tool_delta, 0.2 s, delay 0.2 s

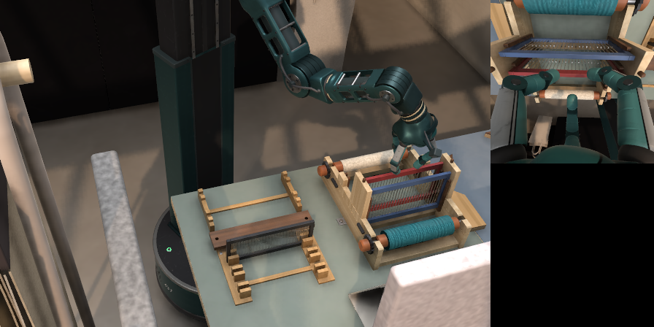R 412 1026 1072, 0 100 5, -98 -1 20, 46, tips 0 -30 152, 29 17 153, -26 15 152. Base. Camera 1238, 1 70 72, 100 -2 0

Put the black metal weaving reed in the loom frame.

R541563484500501501498t500500500i498498500m500500500 B500500500
